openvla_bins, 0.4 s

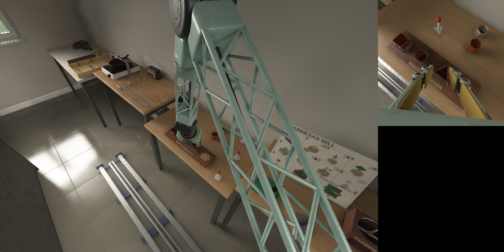R 25 114 1048, 11 35 93, 97 18 -18, 55. Base. Head 14 45. Camera 889, 0 -71 -70

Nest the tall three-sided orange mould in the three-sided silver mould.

128 131 130 128 128 128 69 128 128 128 128 128
